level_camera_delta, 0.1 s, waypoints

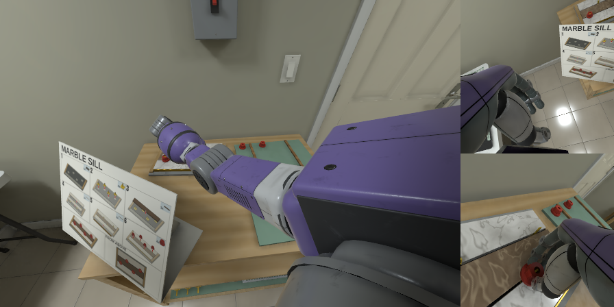R -151 489 536, 0 100 0, 87 0 50, 12, tips 7 33 123, 25 60 125, 4 60 124, -10 43 56. L -557 32 18, 14 91 -40, 30 -42 -85, 30, tips 15 -24 125, 23 -69 125, 6 -69 125, -10 -40 66. Base. Head -49 41. Camera 534, 0 66 75, 100 0 0

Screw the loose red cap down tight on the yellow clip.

R501500499499495500489t500500500i500501500m501500500r500500500 L500500501500500500501t500500500m500500501r500500500 B500500500 E501500
